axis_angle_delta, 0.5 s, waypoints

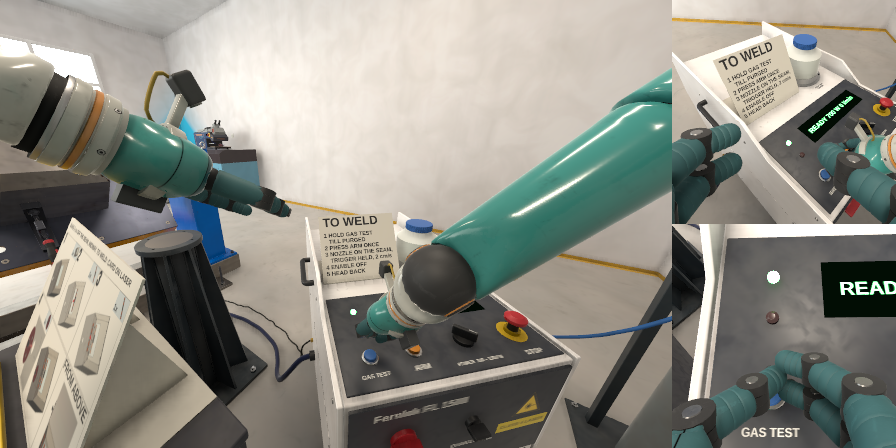R 527 -78 732, 52 13 -84, 23 -97 0, 0, tips 0 -7 145, 12 2 146, -12 3 146. L 480 95 989, 70 -49 -52, -57 -82 0, 53, tips 0 32 145, 12 -38 146, -12 -37 147. Base. Head 0 20. Camera 201 0 1064, 94 0 -34, 0 -100 0

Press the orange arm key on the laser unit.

right position: 1.4 -6.9 -0.4; rotation: 0.07 0.43 0.90 0.6; gripper: 0.0; thumb: 0.0 0.1 0.0; index: 0.0 -0.1 -0.1; middle: 0.0 -0.1 -0.1
left position: 0.0 0.0 0.0; rotation: 0.56 0.78 0.29 0.1; gripper: 5.3; thumb: 0.0 0.0 0.1; index: 0.0 0.0 0.0; middle: 0.0 0.0 0.0
base: 0.0 0.0 0.0
